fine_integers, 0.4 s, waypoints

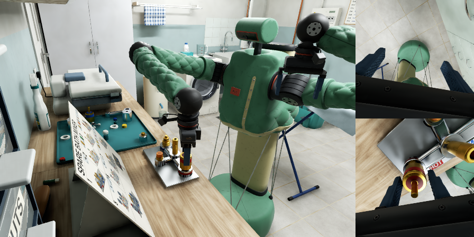R 746 163 940, 0 0 -100, -64 -76 0, 50. L 416 361 1157, -1 0 -100, 50 -86 0, 110. Base. Camera 1226 622 1384, -63 -66 -41, -73 68 2
74642,16298,93951,29473,-10773,35,5045,41599,36134,115664,-30329,-8178,103,11000,0,0,0

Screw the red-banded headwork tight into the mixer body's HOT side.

74738,16265,93894,31314,2482,-14,5045,41576,36184,115671,-30371,-7993,71,11000,28,71,-2
